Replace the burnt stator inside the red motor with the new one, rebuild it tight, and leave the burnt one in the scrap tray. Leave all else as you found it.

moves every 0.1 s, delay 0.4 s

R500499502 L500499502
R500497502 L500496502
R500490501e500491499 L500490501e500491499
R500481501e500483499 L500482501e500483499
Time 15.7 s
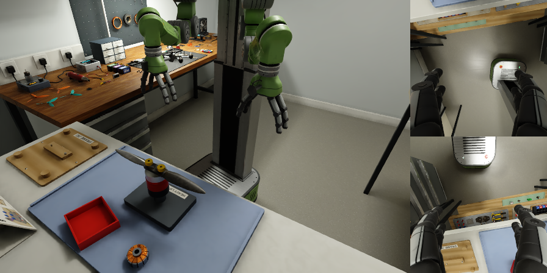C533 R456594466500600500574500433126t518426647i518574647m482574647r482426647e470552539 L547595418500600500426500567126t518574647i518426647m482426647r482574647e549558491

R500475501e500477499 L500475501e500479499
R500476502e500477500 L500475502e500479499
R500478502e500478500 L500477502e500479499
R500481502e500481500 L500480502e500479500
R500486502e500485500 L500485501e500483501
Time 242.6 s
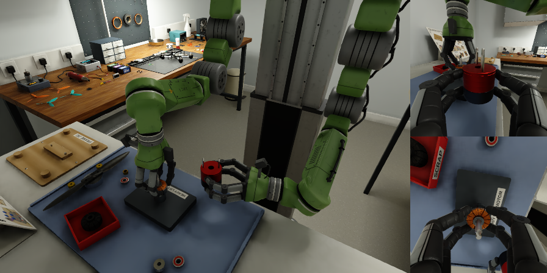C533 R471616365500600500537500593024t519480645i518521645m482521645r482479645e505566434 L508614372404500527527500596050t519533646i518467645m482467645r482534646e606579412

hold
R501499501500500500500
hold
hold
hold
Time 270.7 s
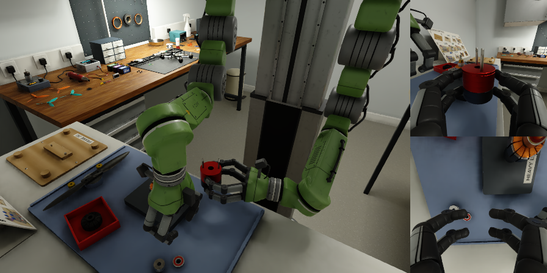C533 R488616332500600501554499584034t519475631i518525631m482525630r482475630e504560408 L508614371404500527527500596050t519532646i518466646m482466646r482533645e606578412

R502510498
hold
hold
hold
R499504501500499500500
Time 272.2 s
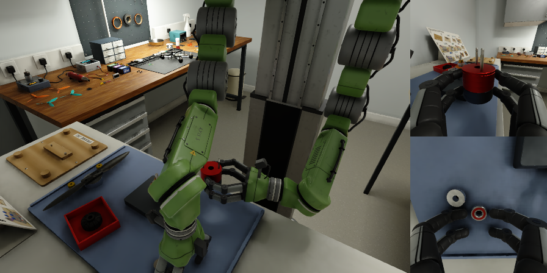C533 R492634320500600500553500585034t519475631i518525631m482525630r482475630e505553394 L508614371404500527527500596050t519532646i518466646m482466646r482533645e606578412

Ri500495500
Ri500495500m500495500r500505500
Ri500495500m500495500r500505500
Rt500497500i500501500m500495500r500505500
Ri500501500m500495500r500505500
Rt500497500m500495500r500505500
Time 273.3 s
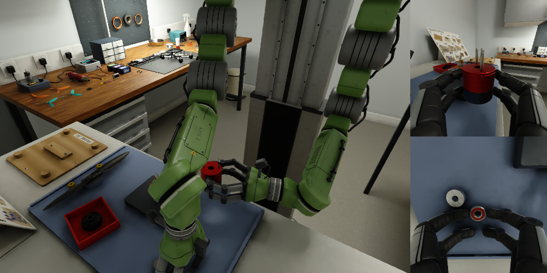C533 R492634320500600500553500585025t519478630i518520630m482513630r482487630e505553394 L508614371404500527527500596050t519532646i518466646m482466646r482533645e606578412

Rt500502500m500498500r500502500
Rt500505499i500496499m500498498r500502498
Rt500507499i500493498m500495497r500505497
hold
Rt500505499
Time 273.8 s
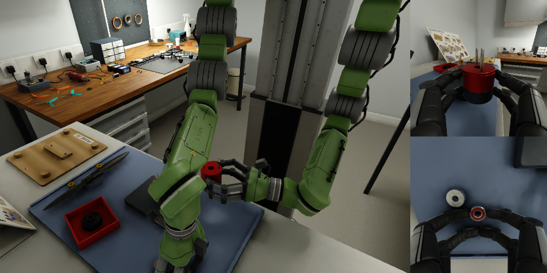C533 R492634320500600500553500585025t519478630i518520630m482507630r482493630e505553394 L508614371404500527527500596050t519532646i518466646m482466646r482533645e606578412

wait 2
R501496501
R501492502
R500487501
R499485503
R496478510
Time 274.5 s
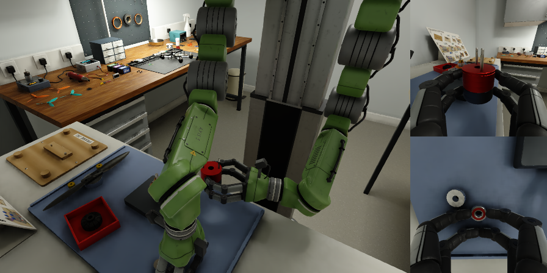C533 R492634320500600500553500585021t519482630i518519630m482506630r482494630e505553394 L508614371404500527527500596050t519532646i518466646m482466646r482533645e606578412

R493472520
R490468530
R486468538
R484471543
R484474544
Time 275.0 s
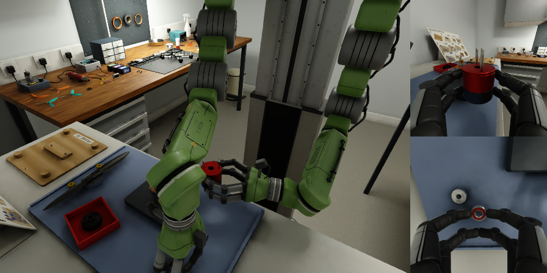C533 R492627321500600500553500585021t519482631i518519631m482506630r482494630e505555397 L508614371404500527527500596050t519532646i518466646m482466646r482533645e606578412

R484476545
R484478545
R484482544
R485487541
R489495530
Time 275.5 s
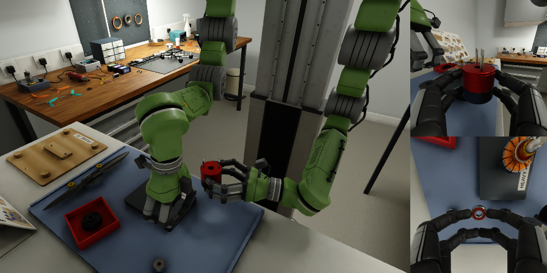C533 R484612341500600499553501585021t519482631i518519631m482506630r482494630e504562415 L508614371404500527527500596050t519532646i518466646m482466646r482533645e606578412

R493503518
R497505508
hold
hold
hold
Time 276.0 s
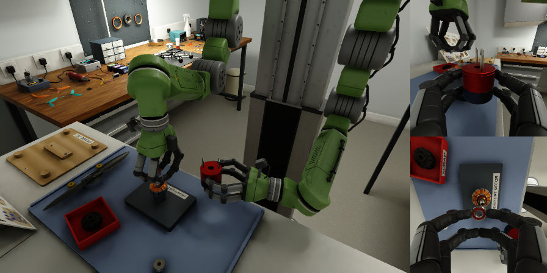C533 R476603360500600499553501585021t519482631i518519631m482506630r482494630e505563430 L508614371404500527527500596050t519532646i518466646m482466646r482533645e606578412

hold
hold
R501499502
hold
hold
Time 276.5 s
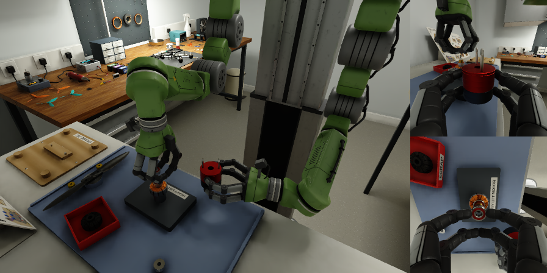C533 R475605363500600500553500585021t519482631i518519631m482506630r482494630e505564431 L508614371404500527527500596050t519532646i518466646m482466646r482533645e606578412

hold
R501501500
R501503500
R501504500 Lt500460482i500556469m500556469r500445470
R500504500
R500504501
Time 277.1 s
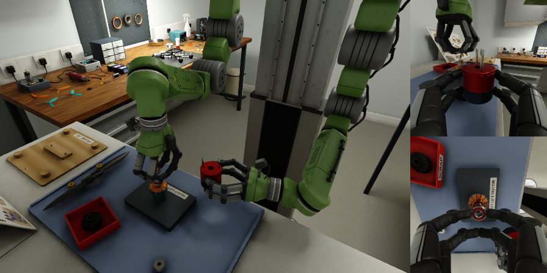C533 R475605363500600500553500585021t519482631i518519631m482506630r482494630e505564431 L508614371404500527527500596050t519532646i518466646m482466646r482533645e606578412

R501504501
hold
hold
R500500501
hold
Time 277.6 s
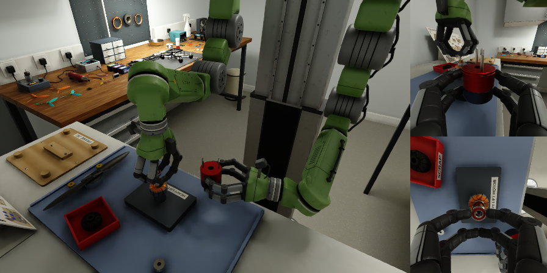C533 R475607363500600500553500585021t519482631i518519631m482506630r482494630e505565431 L508614371404500527527500596050t519532646i518466646m482466646r482533645e606578412

hold
hold
R501499501500499500500t500502499i500497499m500498499r500502499
R501499501500498500500t500499500i500499500m500499500r500501500
R501500502500497500500i500501500m500501500r500499500
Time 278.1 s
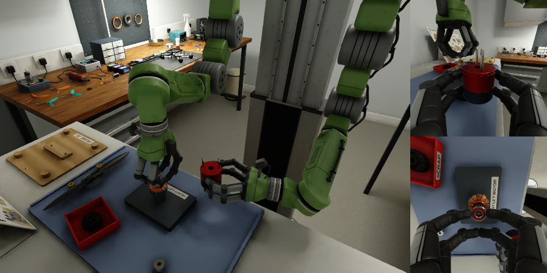C533 R475608363500600500553500585021t519482631i518519631m482506630r482494630e505565431 L508614371404500527527500596050t519532646i518466646m482466646r482533645e606578412

R501500502500497500500t500498500i500502500m500502500r500498500
R501498501t500498500i500502500m500503500r500497500
R500496501t500497500i500503500m500503500r500497500
R500494501t500495500i500506500m500511500r500489500
R501493501t500498499i500503499m500512500r500488500
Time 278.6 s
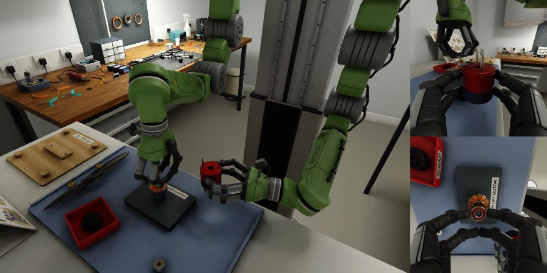C533 R475608363500600500550500587023t519481631i518520631m482507630r482493630e505565431 L508614371404500527527500596050t519532646i518466646m482466646r482533645e606578412

R501494501t500501500i500501500
R501496501t500502500i500497500
R500497501
hold
hold
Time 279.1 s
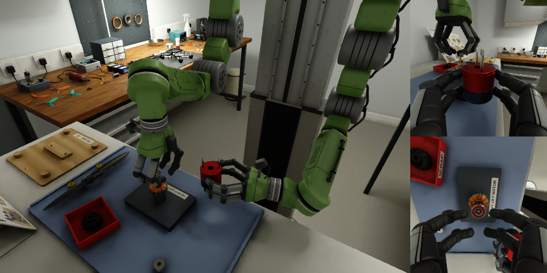C533 R475606363500600500549500587032t519477630i518525631m482518630r482482630e505564431 L508614371404500527527500596050t519532646i518466646m482466646r482533645e606578412

Ri500499500
Rt500504500i500497500m500498501r500502501
Rt500506500i500495500m500496501r500504501
Ri500495500m500495500r500505500
Rt500503500i500495500m500495500r500505500
Rt500502500i500496500m500496500r500504500
Rt500499499i500498499m500498499r500502499
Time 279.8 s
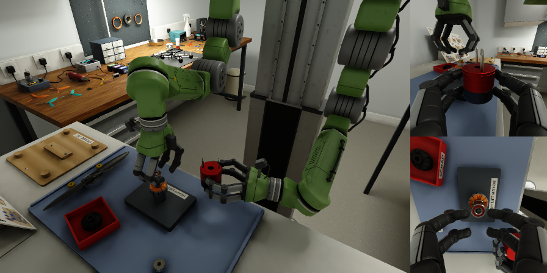C533 R475605363500600500549500587026t519479631i518521631m482521630r482479630e505564431 L508614371404500527527500596050t519532646i518466646m482466646r482533645e606578412

Rt500502498i500495497m500495497r500505497
Rt500499500i500499500m500499500r500501500
Rt500501500i500497499m500497499r500503499
R501501501t500501501i500501501m500502501r500498501
R501502501499500500500i500501501m500501501r500499501
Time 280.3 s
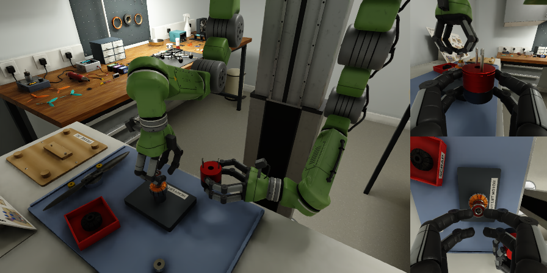C533 R475605363500600500549500587014t519485630i518515631m482515631r482485631e505564431 L508614371404500527527500596050t519532646i518466646m482466646r482533645e606578412

R501503500
R501505501
R501507501
R501509501
R501512501
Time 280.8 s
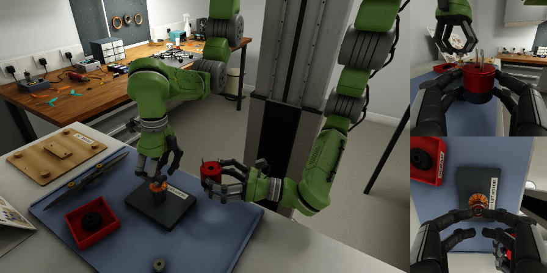C533 R475606363500600500549500587011t519486630i518513630m482513630r482487630e505564431 L508614371404500527527500596050t519532646i518466646m482466646r482533645e606578412

R501514502t500499502i500501502
R501515502t500498503
R501514502i500502503
R501511503t500498504i500502504
Rt500497505i500502505
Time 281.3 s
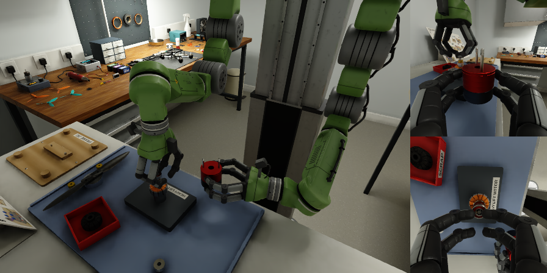C533 R475608363499600499550501587009t519487629i518513629m482514631r482486631e505565431 L508614372404500527527500596050t519532646i518466646m482466646r482533645e606578412

hold
Rt499497505i500503506
R501510503t499492505i500507506m500504500r500496500
R501503503t499485505i500515506m500509500r500491500 L499499500
R501494502t500477505i500523505m500514500r500486500 L498498500
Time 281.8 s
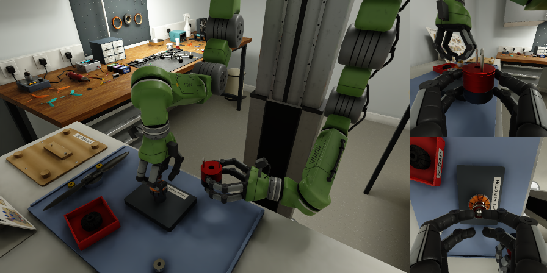C533 R475610363498600499550502587009t519487629i518513628m482514631r482486631e506566432 L508614372404500527527500596050t519532646i518466646m482466646r482533645e606578412

R500485502t500477504i500524504m500511500r500489500 L495493499500499500500
R498477502t501494499i500511500 L490486498500498500500
R488476509t500504498i500498498 L485478499500497500500
R475478516500501500500t500507497i500494497e493483502 L480472498500496500500e503499500
R463483522t500505498i500494498e490480504 L475472497500495500500e502500497
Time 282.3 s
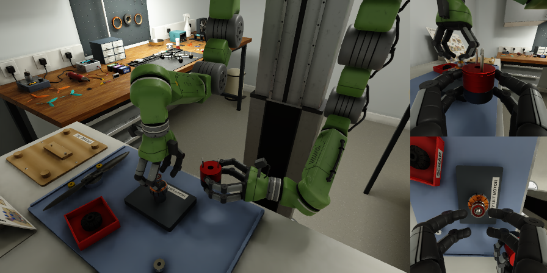C533 R475609363499600500550501587032t518474633i518523633m482521631r482479631e506565432 L508614372404500527527500596050t519532646i518466646m482466646r482533645e606579412

R457486525500502500500e488482504 L471475496500495500500e500500496
R456490525 L465480495499493500500
R458494523500502500500 L460485495500492501500
R469500518 L460492496500491501500
R481503512 L463498496500492500500
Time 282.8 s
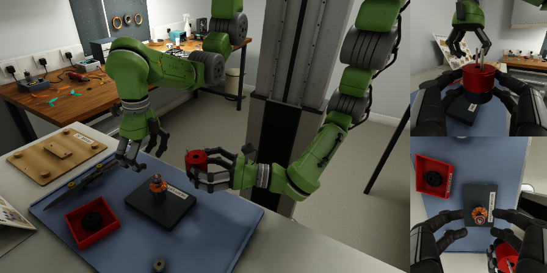C533 R463597370500600499551500586041t518471631i518529631m482528631r482472631e502558432 L497601369402501520520500598050t519532646i518466646m482466646r482533645e608578411

R492502506 L472500497500494500500
R499500502 L482500498499495500500
L492500500
hold
hold
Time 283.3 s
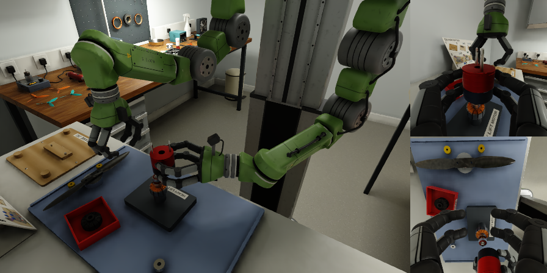C533 R445596379501600499553500585040t518472630i518528631m482528631r482472631e496554433 L476596365400500507507500600050t519532646i518466646m482466646r482533645e603579403

hold
hold
hold
hold
R501499500
hold
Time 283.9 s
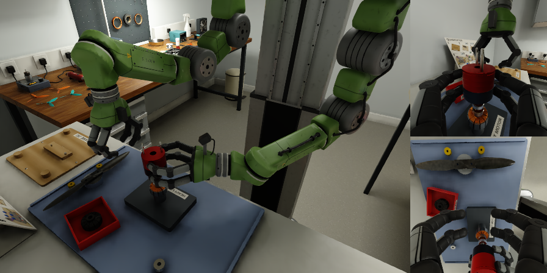C533 R445596379500600499553500585040t518472630i518528631m482528631r482472631e496555433 L473596365400500503503500600050t519532646i518466646m482466646r482533645e600580401

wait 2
L501504500
L500510500
L500515501
L501517501
L502518501
L501516501
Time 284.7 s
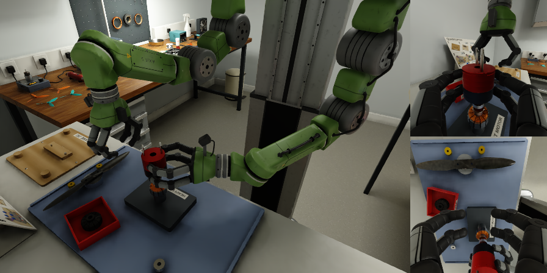C533 R445596379500600499553500585040t518472630i518528631m482528631r482472631e496555433 L473597365400500503503500600050t519532646i518466646m482466646r482533645e600580401

L501513501
L501509500
L501509500
L501510500
L502513500
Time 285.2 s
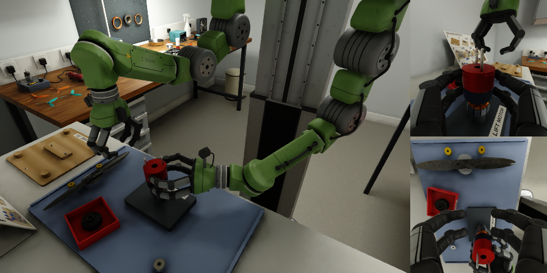C533 R445596379500600499553500585040t518472630i518528631m482528631r482472631e496555433 L472607365400500503503500600050t519532646i518466646m482466646r482533645e598580400

L501517500
L500515500501500499500
L501514500
L501512500
L501512500
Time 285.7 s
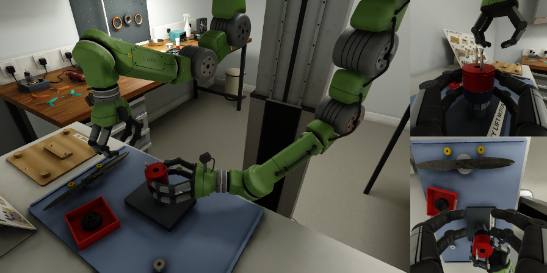C533 R446596379500600499553501585040t518472630i518528631m482528631r482472631e496555433 L473610365400499504504501600050t519532646i518467646m482467646r482533646e596580398

hold
L501508500
hold
hold
L501505500
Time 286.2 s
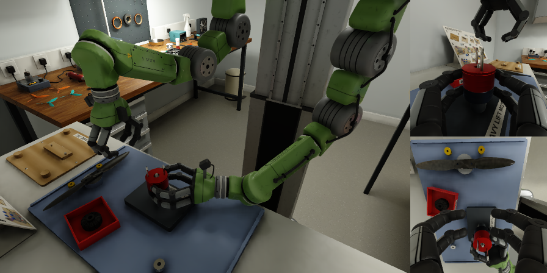C533 R446596379500600499553501585040t518472630i518528631m482528631r482472631e496555433 L472615365400499504504500600050t519532646i518467646m482467646r482533645e593580397

L501503500
L501501500
L501499500
hold
hold
hold
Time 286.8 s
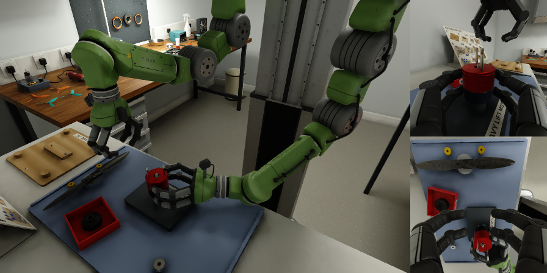C533 R445596379500600499553500585040t518472630i518528631m482528631r482472631e496555433 L473615365400499504504500600050t519532646i518467646m482467646r482533645e594580397

Rt500495506i500505506m500506506r500494506
Rt500483513i500519514m500520514r500480514
Rt500466516i500535516m500535516r500465516
Rt500462510i500539509m500538509r500462509
Rt500472503i500527502m500527502r500473502
Rt500486499
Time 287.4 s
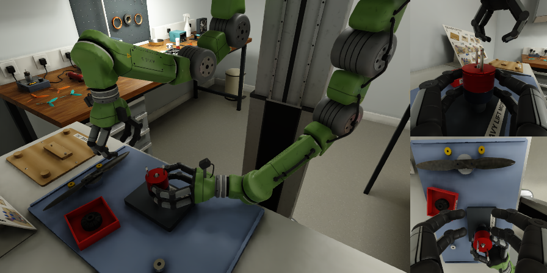C533 R445596379500600499553500585046t518469634i518531634m482531634r482469634e496555433 L473615365400500504504500600050t519532646i518467646m482467646r482533645e594580398

hold
hold
R504495495500498500500t500505500i500497500m500496500r500504500 Lt499469489i501545480m501545480r501456481
R508491490500496500500t500511500i500491500m500491500r500509500 Lt500489498i500517497m500517497r500483497
R510491486500495501500t500512500i500488500m500488500r500512500 Lt500501500i500500501m500500501r500500501
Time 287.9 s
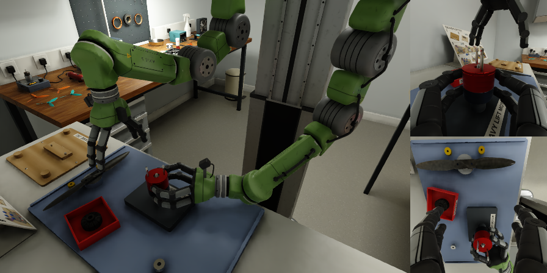C533 R445596379500600499553500585126t518427647i518574647m482574646r482426646e496555433 L473615365400500504504500600050t519532646i518467646m482467646r482533645e594580398

R512494483500494500500t500510500i500489500m500488500r500512500 Li500499500m500499500r500501500
R512496482500493500500t500506500i500489500m500488500r500512500 Lt500501500i500499500m500499500r500501500
R512497482500493500500t500505500i500489500m500488500r500512500 Lt500501500i500498500m500499500r500501500
R512498482500493500500t500504500i500489500m500488500r500512500 Lt500505500i500495500m500495500r500504500
R512498482500493500500t500506500i500489500m500488500r500512500 L500500501t500509500i500491500m500491500r500508500
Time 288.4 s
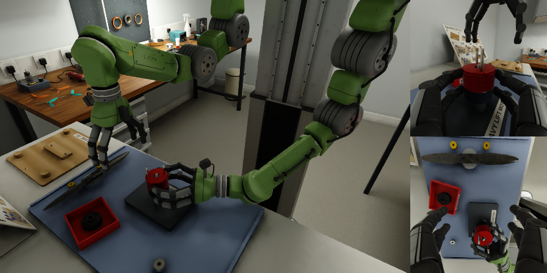C533 R448593374500600499548501588109t518438647i518563647m482564647r482436647e496553431 L473615365400500504504500600054t519535646i518465647m482465647r482535647e595580398

R512499482500493500500t500507500i500489500m500488500r500512500 L501502501i500493500m500493500
R513499482499493500500t500508500i500488500m500488500r500512500 L501503501t500504500
R513501482499493500500t500509500i500488500m500488500r500512500 L501503501
R512501482500493500500t500509500i500488500m500488500r500512500 L501504501
R512501482500493500500t500509500i500488500m500488500r500512500
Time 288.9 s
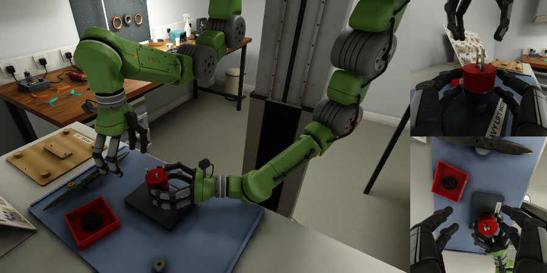C533 R455592364500600500535500594085t518447647i518547647m482546647r482454647e496551426 L472615365400500503503500600067t519542646i518458647m482459647r482541646e594580398

R512502483499493500500t500509500i500489500m500495500r500505500 L501502500
R512502483499493500500t500512500i500494500m500495500r500505500
R512502482499493500500t500512500i500496500m500497500r500503500
R512504483500493500500t500502499i500497499
R512504483500493500500t500504499i500491498m500491498r500509498
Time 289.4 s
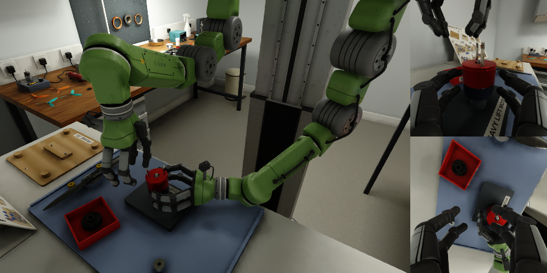C533 R460593355500600500524499597057t518459647i518532647m482530647r482470647e497550420 L472617365400500504504500600072t519544646i518456646m482457647r482544646e594580397

R512504483499493500500t500502500i500499500m500499500r500501500
R512505483499493500500t500506499i500496499m500496499r500504499
R512506483500493500500t500501500i500504501m500503501r500497501
R512506483500493500500t500502500
R511507484499494500500
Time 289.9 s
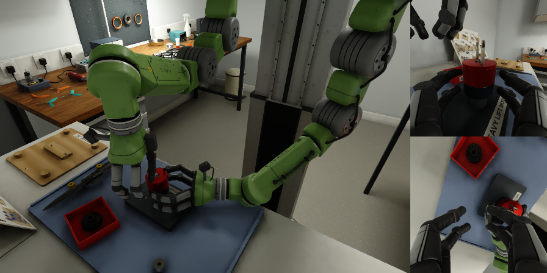C533 R467595345500600500511500599037t518470646i518523646m482524646r482476646e497550414 L473617365400500504504500600072t519544646i518456646m482457647r482544646e593580397

R511508484499494500500
R511509485499494500500
R511509485499494500500
R510510486499494500500
R509512486499494500500
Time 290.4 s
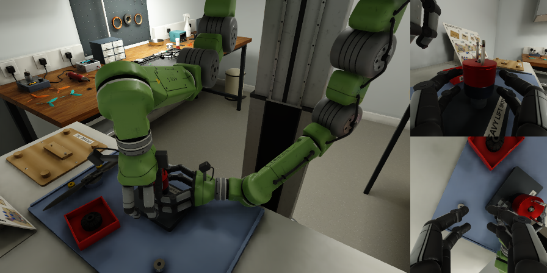C533 R474599335501600500497500600033t518475646i518524647m482524647r482476647e499549407 L473617365400500503503500600072t519544646i518456646m482457647r482544646e593580397

R509514487500494500500
R509514488500495500500
R508516490499496500500
R507517491499496500500
R505518493499497500500
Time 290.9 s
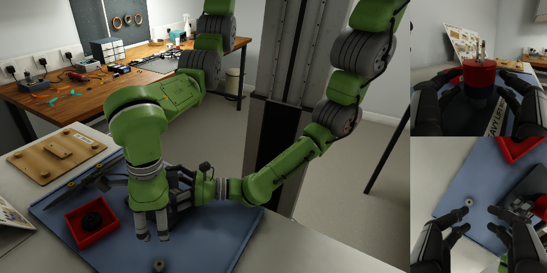C533 R479606326501600500485500599033t518475646i518524647m482524647r482476647e500549401 L473617365400500503503500600072t519544646i518456646m482457647r482544646e593580397

R504519495499498500500
R503519498
R502515499499499501500
R501509500
hold
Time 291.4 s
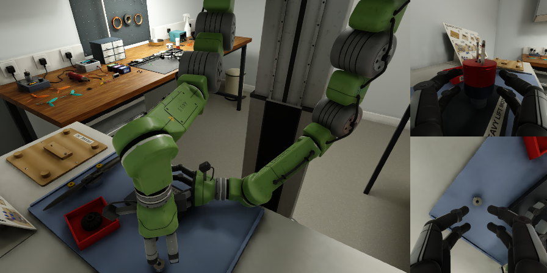C533 R482615321501600500478500598033t518475646i518524647m482524647r482476647e501548396 L473617365400500504504500600072t519544646i518456646m482457647r482544646e593580397

hold
R500499502
hold
hold
hold
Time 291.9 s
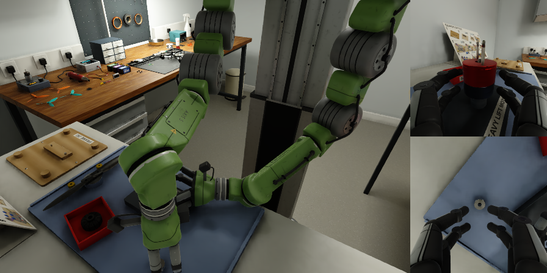C533 R483621320500600500477500597033t518475646i518524647m482524647r482476647e501549395 L473617365400500504504500600072t519544646i518456646m482457647r482544646e593580397

R500499502 L499499501
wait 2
L501500501
hold
R500502501
R501509501
R501513502
R501513502
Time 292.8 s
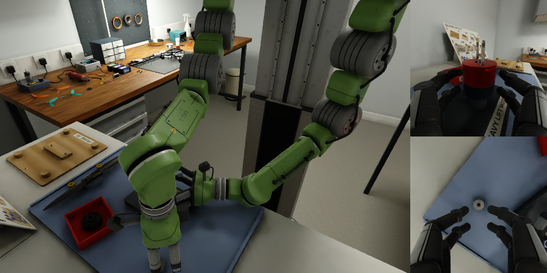C533 R483621320500600500477500597033t518475646i518524647m482524647r482476647e501549395 L472617365400500504504500600072t519544646i518456646m482457647r482544646e593580397

R500512501500500500500
R500509501
R501505501
hold
hold
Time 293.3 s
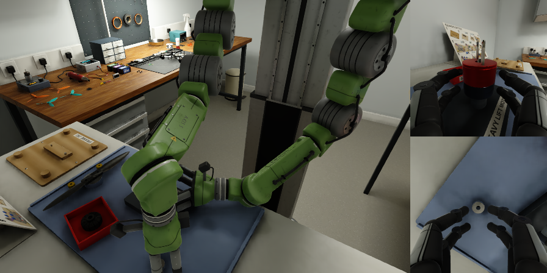C533 R483627321500600500477500597033t518475646i518524647m482524647r482476647e501550395 L472617365400500504504500600072t519544646i518456646m482457647r482544646e593580397

hold
Rt500505500i500495500m500495500r500505500
Rt500510500
Rt500505500i500495500m500495500r500505500
Rt500505500i500495500m500495500r500505500
Rt500501500i500499500m500498500r500503500
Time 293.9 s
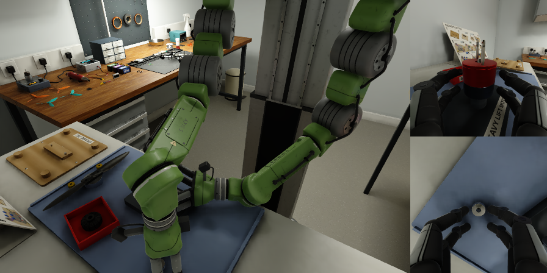C533 R483629320500600500477500597032t518475646i518524647m482524647r482476647e501550394 L472617365400500504504500600072t519544646i518456646m482457647r482544646e593580397

Rt500507498i500491497m500492497r500508497
Rt500513495i500482493m500484493r500516493
Rt500517492i500476489m500479490r500520490
Rt500516493i500477490m500485493r500515493
Rt500517493i500476490m500489496r500511496
hold
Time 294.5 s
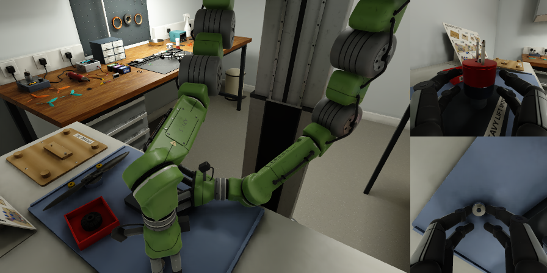C533 R483629320500600500477500597021t518482647i518520647m482516646r482484646e501550394 L472617365400500504504500600072t519544646i518456646m482457647r482544646e593580397

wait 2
R500494501
R500486502
R500478505
R500471509500499500500
R498464517500497500500
